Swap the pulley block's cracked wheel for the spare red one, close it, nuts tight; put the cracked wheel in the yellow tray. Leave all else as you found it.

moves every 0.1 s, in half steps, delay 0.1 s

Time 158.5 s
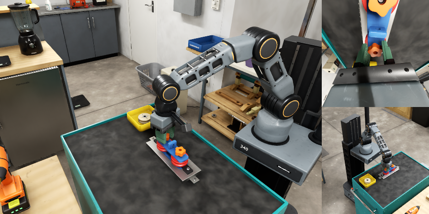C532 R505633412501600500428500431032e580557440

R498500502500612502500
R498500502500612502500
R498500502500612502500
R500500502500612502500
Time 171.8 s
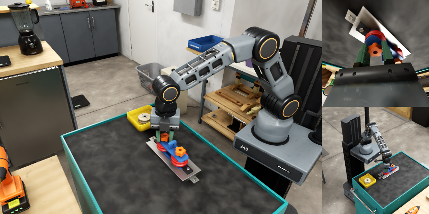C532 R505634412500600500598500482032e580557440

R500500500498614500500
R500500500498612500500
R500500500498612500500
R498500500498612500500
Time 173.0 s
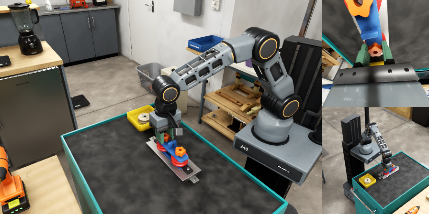C532 R505634412500600501410501456032e580557440

R500500500498612502500
R500500500500612502500
R500500500500612502500
R500500500500608502510
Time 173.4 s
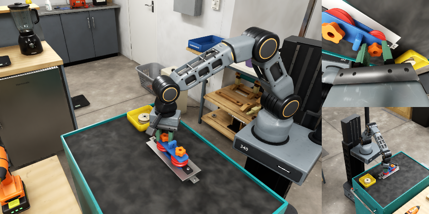C532 R505634412501600500407500537032e580557440

R500500500500590502508
R500500500500566502500
R500500500500534502500
R500500500500510500500
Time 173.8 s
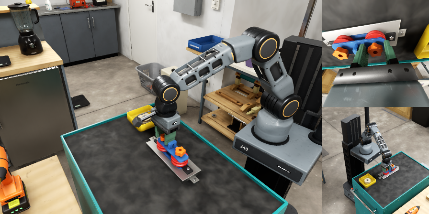C532 R505634412500600500443500582042e580557440

hold
R498500500500500500500
hold
R500500500
hold
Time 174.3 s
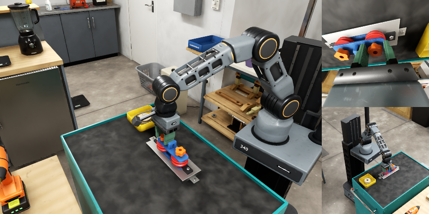C532 R505634412500600500444500583040e580557440

hold
R500500500500478500500
R500500500500454500500
R500500500500426500500
R500500500500406500500
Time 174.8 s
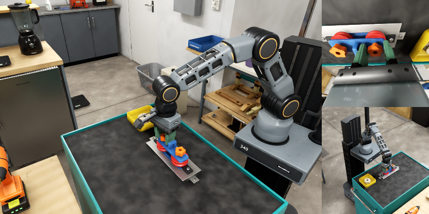C532 R505634412500600500427500568040e580557440

R500500500500396500500
R500500500500394500500
R500500500502394500500
R500500502502396500500
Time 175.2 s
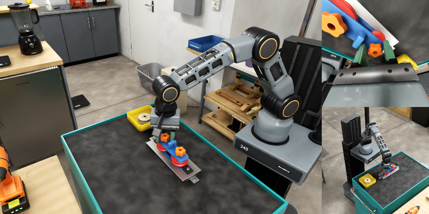C532 R505634412500600500400500498040e580557440

R500500500500396500500
R500500500500394500500
R500500500500394500500
R500500500500394500500
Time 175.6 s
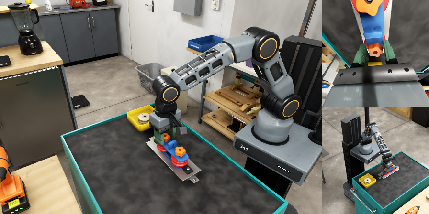C532 R505634412500600500430500428040e580557440

R500500500500394500500
R500500500500398500460
R500500500500416500500
R500500500500440500500
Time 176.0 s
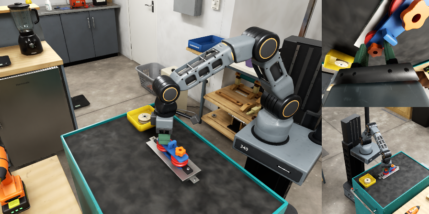C532 R505634412500600500498500400040e580557440

R500500500500468500500
hold
hold
hold
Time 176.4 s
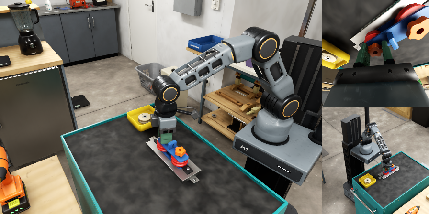C532 R505634412500600499519499402032e580557440

hold
R500500500500520500500
R500500500500544500500
R500500500500568500500
R500500500500588500500
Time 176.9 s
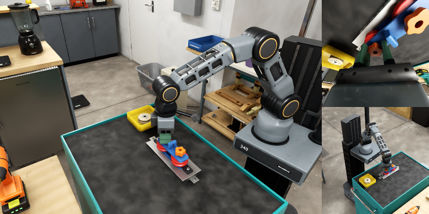C532 R505634412500600500497500400032e580557440

R500500500500596500500
R500500500500598500500
R500500500500598500500
R500500500500598500500
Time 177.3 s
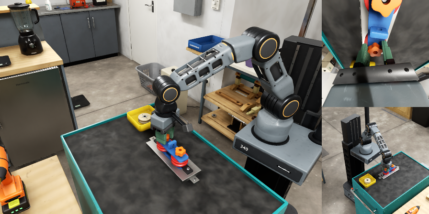C532 R505634412500600500433500426032e580557440

R500500500498598500500
R500500500498600500500
R500500500500600500500
R500500500500596500500
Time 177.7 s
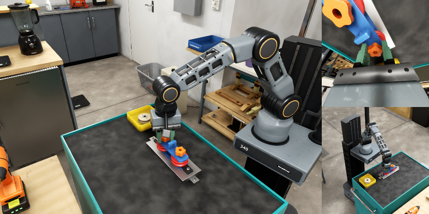C532 R505634412500600500400500490032e580557440

R500500500498578500500
R500500500498560500500
R500500500500552500500
R500500500500550500500
